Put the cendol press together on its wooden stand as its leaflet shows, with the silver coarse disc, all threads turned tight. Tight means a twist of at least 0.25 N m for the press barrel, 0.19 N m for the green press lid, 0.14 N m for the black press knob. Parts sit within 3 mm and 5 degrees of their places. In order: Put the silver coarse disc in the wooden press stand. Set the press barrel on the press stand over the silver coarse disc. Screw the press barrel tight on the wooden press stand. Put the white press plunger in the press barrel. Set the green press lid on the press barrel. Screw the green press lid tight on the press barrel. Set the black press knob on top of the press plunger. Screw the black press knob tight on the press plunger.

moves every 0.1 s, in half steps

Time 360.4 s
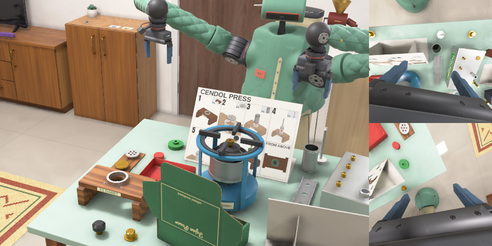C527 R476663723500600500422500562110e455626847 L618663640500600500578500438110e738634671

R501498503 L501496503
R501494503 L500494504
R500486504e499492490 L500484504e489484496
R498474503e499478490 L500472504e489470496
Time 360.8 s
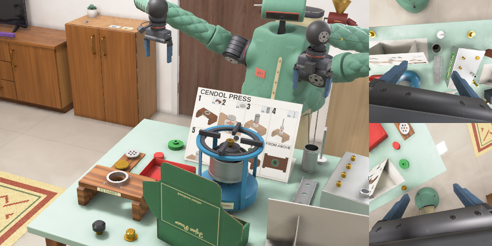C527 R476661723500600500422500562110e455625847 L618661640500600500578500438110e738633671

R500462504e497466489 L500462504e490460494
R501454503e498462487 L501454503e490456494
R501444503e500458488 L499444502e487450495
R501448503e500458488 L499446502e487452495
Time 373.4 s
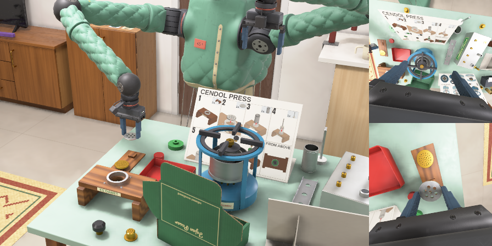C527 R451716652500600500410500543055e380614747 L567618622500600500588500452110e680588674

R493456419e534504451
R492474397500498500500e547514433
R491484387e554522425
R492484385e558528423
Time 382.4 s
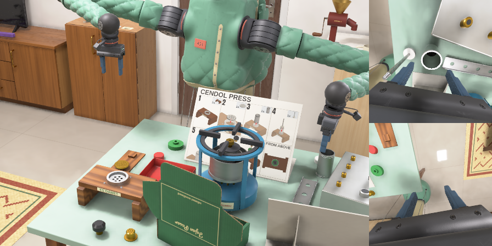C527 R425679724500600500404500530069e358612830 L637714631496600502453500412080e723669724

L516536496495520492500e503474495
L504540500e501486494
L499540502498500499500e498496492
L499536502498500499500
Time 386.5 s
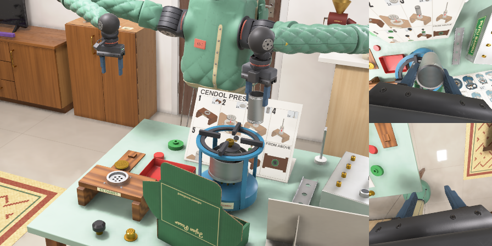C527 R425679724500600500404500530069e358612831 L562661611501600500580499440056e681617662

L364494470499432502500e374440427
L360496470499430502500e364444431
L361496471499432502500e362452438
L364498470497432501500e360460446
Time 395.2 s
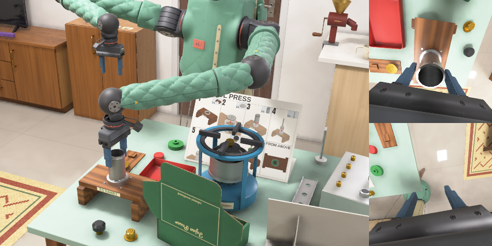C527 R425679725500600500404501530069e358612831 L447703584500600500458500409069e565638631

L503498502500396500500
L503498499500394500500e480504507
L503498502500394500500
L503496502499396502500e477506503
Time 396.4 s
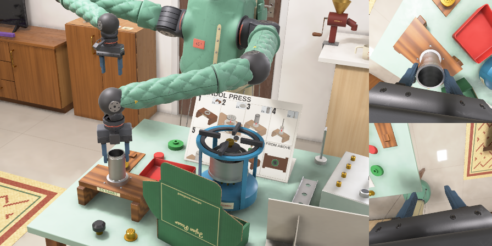C527 R425679725500600500404501530069e358611831 L447703584500600500599500514058e565634631

L503500502500500500460
L503498502500500500490
L503498502500500500490
L503498502500502500490
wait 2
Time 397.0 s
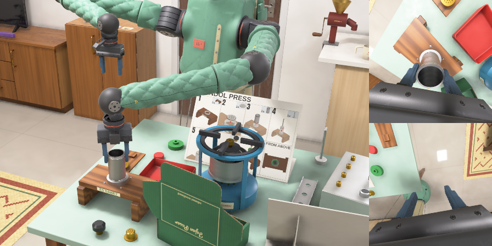C527 R425679725500600500404501530069e358611831 L447703584500600500599500514057e565634631

hold
hold
L503500502500544500500
L503502502500590500500e477518503
L503502502500606500500
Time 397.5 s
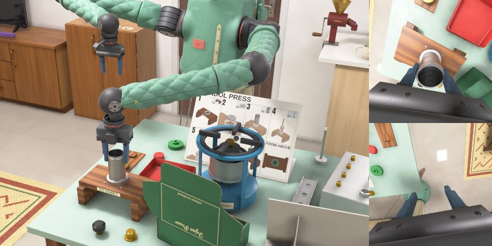C527 R425679725500600500404501530069e358612831 L447703584500600499596500471057e565635631

L503502502500608500500e482520503
L503502502500606500500
L503502502501606498500e476518504
L503502502501606498500
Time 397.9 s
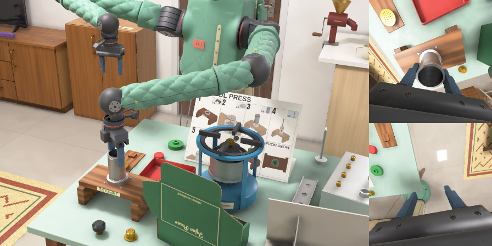C527 R425679725500600500404501530069e358612831 L447703584500600499545500411057e565636631

L503502502501608498500e476518504
L503502502501608498500
L503502502501608498500e476518504
L503502502501606498500
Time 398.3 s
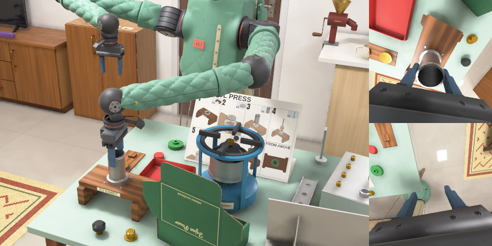C527 R425679725500600500404501530069e358612831 L447703584500600500466500406057e565638631

L503502502501606498500e478514506
L503502502501608498500
L503502502501608498500e478516506
L503502502501608498500
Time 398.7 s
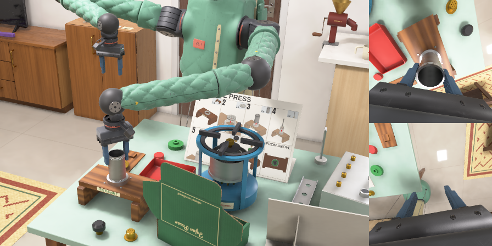C527 R425679725500600500404501530069e358612831 L447703584500600500408500461057e566639631

L503502502501606498500e478518506
L503502502500606500500
L503502502500608500500e481512505
L503502502498608499500
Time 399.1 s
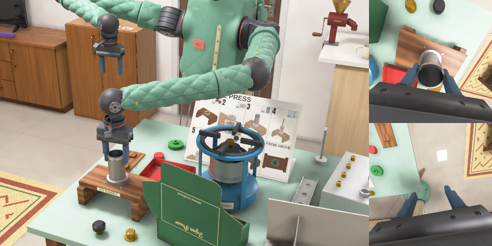C527 R425679725500600500404501530069e358612831 L447703584500600500408500539057e566640631

L503502502498600499511
L503502502498562499500e481510505
L503502502498522499500
hold
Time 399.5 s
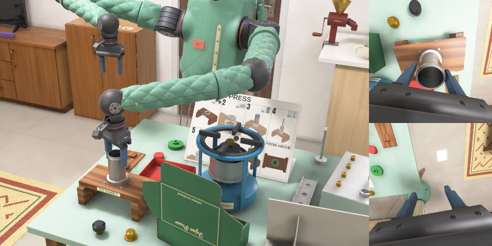C527 R425679724500600500404501530069e358612831 L447704584500600500429500571068e566640631

L502496501500500500500
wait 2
L503496502
hold
L503496502500494500500
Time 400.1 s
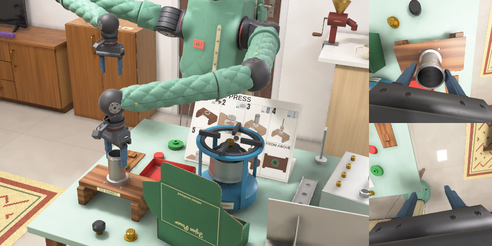C527 R425679725500600500404501530069e358612831 L447704584500600500429500570068e566640631

L502496501500456500500
L502496501500414500500e478508506
L504498500500398500500
L504496500499394502500e482506503
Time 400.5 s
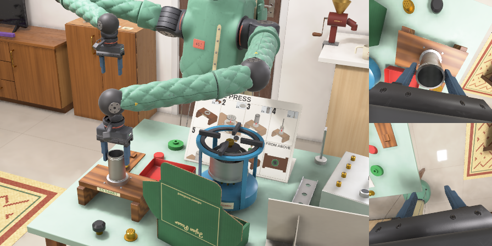C527 R425679725500600500404501530069e358612831 L447704584500600500403500525068e565640631

L503498502500392500500
L502496501500396500500e475500506
L502498501500394500500
L502494501500392500500
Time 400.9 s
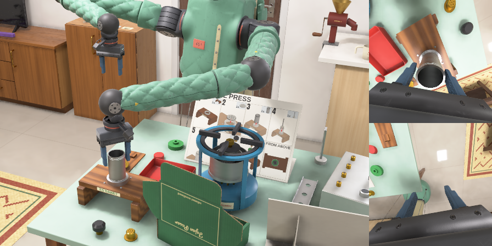C527 R425679725500600500404501530069e358612831 L447704584500600500415500447068e565639631

L503496502500392500500e481508505
L504496500500396500500
L504496500500396500500e478500506
L503498502500394500500
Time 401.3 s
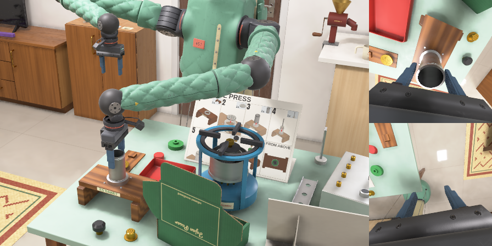C527 R425679725500600500404501530069e358611831 L447704584500600500480500402068e565638631

L502494501500392500500
L503496502500394500500e476502504
L503498502500394500500
L502496501499396502500
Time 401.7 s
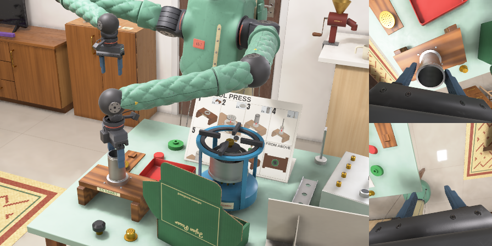C527 R425679725500600500404501530069e358611831 L447703584500600500559500419068e565636631

L503498502500396500500e478502506
L504496500500394500500
L502494501500392500500
L503496502500404500460e476506504
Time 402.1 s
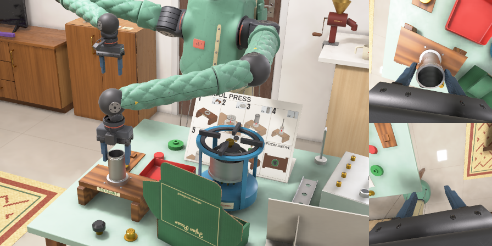C527 R425679725500600500404501530069e358612831 L447704584500600500599500486068e565635631

L503498502500438500460
L504496500499478502460
L504498500500496500460
L503498499500500500490
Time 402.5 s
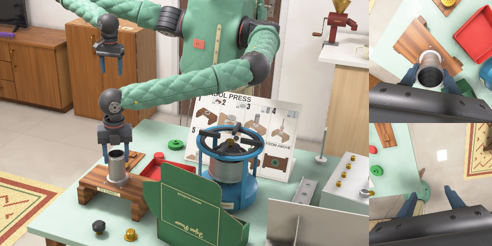C527 R425679725500600500404501530069e358611831 L447704584500600500599500514057e565635631

L502498501500502500490
L502498501500502500490
hold
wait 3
L504498500500546500500
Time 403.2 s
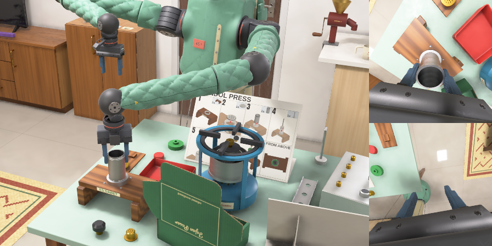C527 R425679725500600500404501530069e358611831 L447704584500600500600500508057e565635631

L504500500500590500500e484518504
L503500502500604500500
L503500502500606500500e479516504
L503500502500606500500
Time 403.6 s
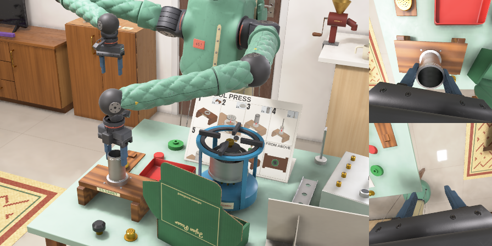C527 R425679725500600500404501530069e358612831 L447704584500600500576500435057e565636631

L503500502500606500500e477518503
L502500501500606500500
L502500501500606500500e481518505
L503500502500606500500
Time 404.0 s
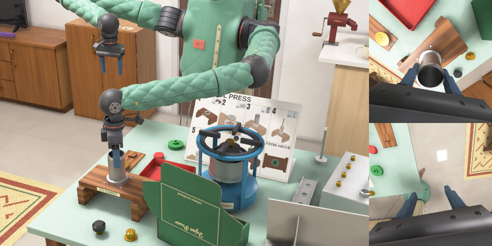C527 R425679725500600500404501530069e358612831 L447704584500600500515500401057e565637631

L502500504500606500500e479514504
L502502504500608500500
L502504504500606500500
L502504504500606500500e479520504
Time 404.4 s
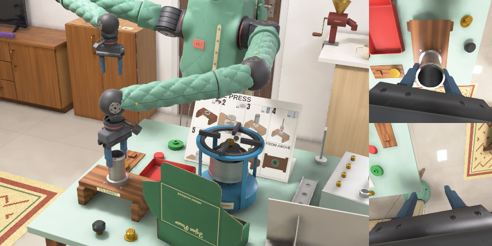C527 R425679725500600500404501530069e358612831 L447704583500600500431500428057e565639631

L502506504500606500500
L502508504500606500500e481516505
L502510504500598500500e481516505
L504510505500566500500e477516503
